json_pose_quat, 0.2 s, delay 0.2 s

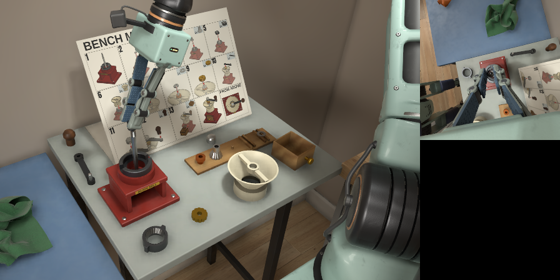R 491 138 218, -2 42 -91, 100 4 0, 17. Base. Camera -117 405 679, 63 -47 -62, -57 -82 5
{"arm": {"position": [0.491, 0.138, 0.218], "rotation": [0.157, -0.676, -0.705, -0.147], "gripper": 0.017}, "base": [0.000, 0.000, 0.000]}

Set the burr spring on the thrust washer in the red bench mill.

{"arm": {"position": [0.491, 0.138, 0.185], "rotation": [0.156, -0.676, -0.705, -0.147], "gripper": 0.013}}
